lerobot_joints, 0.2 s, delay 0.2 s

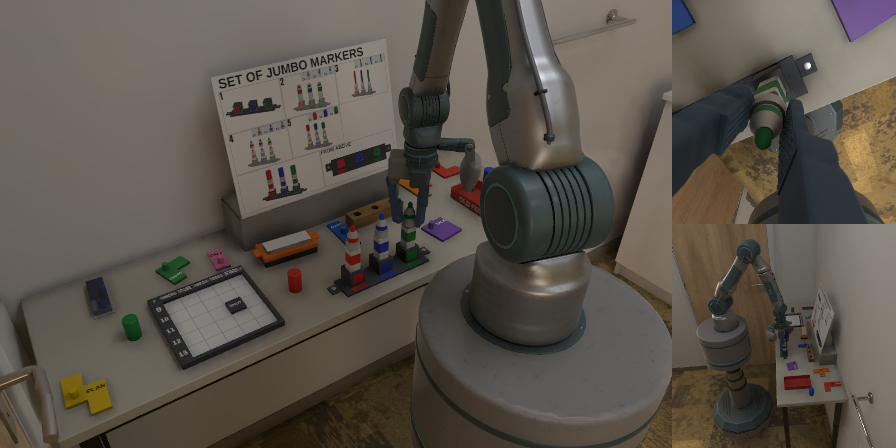R joints 29 31 132 0 17 -155, 375 -189 108, 0 0 -100, -81 -59 0, 26. Torso joints 251. Base. Camera -233 610 784, 60 -56 -57, -70 -72 -2
{"j1.pos": 28.7, "j2.pos": 31.1, "j3.pos": 131.8, "j4.pos": 0.3, "j5.pos": 17.2, "j6.pos": -155.1, "grip.pos": 29, "t1.pos": 251.1, "forward.pos": 0.0, "left.pos": 0.0, "turn_left.pos": 0.0}

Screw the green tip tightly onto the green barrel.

{"j1.pos": 28.1, "j2.pos": 30.9, "j3.pos": 133.0, "j4.pos": 1.7, "j5.pos": 16.0, "j6.pos": -121.4, "grip.pos": 23, "t1.pos": 251.0, "forward.pos": 0.0, "left.pos": -0.1, "turn_left.pos": 0.0}
